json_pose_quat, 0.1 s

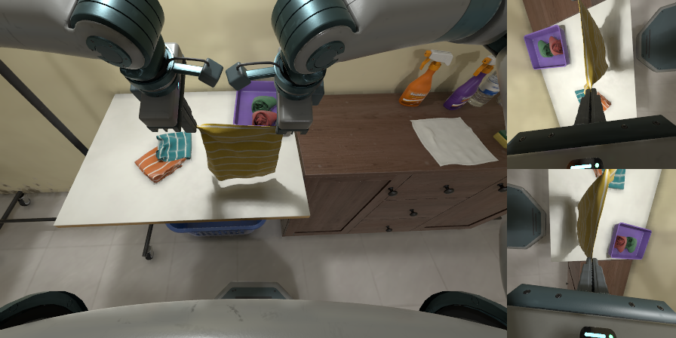R 474 -61 1090, 36 0 -93, 93 0 36, 2. L 475 139 1094, 35 0 -94, -94 0 -35, 2. Base. Head 0 56. Camera 126 1 1445, 56 0 -83, 0 -100 0
{"right": {"position": [0.474, -0.061, 1.090], "rotation": [0.128, 0.695, 0.695, 0.129], "gripper": 0.002}, "left": {"position": [0.475, 0.139, 1.094], "rotation": [0.127, -0.696, 0.696, -0.127], "gripper": 0.002}, "base": [0.000, 0.000, 0.000], "head": [0.000, 0.977]}

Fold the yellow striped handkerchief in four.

{"right": {"position": [0.473, -0.061, 1.065], "rotation": [0.105, 0.699, 0.699, 0.106], "gripper": 0.000}, "left": {"position": [0.473, 0.140, 1.069], "rotation": [0.104, -0.698, 0.701, -0.104], "gripper": 0.003}, "head": [0.003, 0.975]}
